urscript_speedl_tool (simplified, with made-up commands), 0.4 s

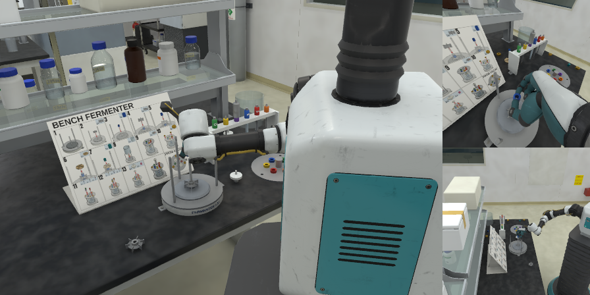R -123 551 1017, -42 87 25, 51 0 86, 5, tips 18 33 106, 18 60 108, 7 45 63, -10 43 56, -22 42 50. Base. Camera 710, -2 46 89, 100 4 0

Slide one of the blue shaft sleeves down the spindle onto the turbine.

speedl(in_tool([-0.009, 0.001, 0.012, 0.00, 0.00, 0.00]), a=5)
rq_move(255)
set_thumb([0.000, 0.000, 0.000])
set_index([0.000, 0.000, 0.000])
set_middle([0.000, 0.000, 0.000])
set_ring([0.000, 0.000, 0.000])
set_little([0.000, 0.000, 0.000])
set_base([0.000, 0.000, 0.000])
